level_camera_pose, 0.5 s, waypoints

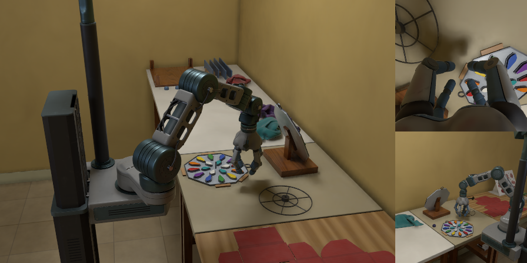R 188 818 1445, 0 100 0, -57 0 82, 46, tips 0 -31 158, 32 0 158, 0 33 158, -33 0 158. Base. Camera 884, 0 42 91, 100 0 0
R547705611500600500443500582046t500500500i500500500m500500500r500500500 B500500500

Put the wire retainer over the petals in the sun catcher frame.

R558705601500600500447500585044i499500500m500498500r501500500
